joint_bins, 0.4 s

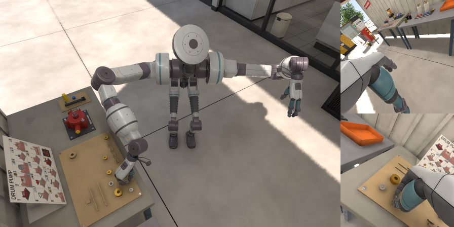R joints -20 136 40 95 72 -70 106, 856 -404 21, 2 -2 -100, 59 -81 3, 5, tips 22 40 153, 23 77 155, 9 54 88. L joints 8 79 71 118 88 -97 17, 508 569 259, 0 0 -100, -100 0 0, 119, tips 21 14 152, 30 -130 154, 6 -130 154. Torso joints 271. Base. Camera 1401 -158 1230, -66 1 -75, 2 100 0

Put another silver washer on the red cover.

130 128 128 128 129 127 127 0 128 128 128 128 128 128 128 128 125 128 128 128 128 128 128 128 255 128 128 128 128 128 128 128 128 128 128 128 128 128
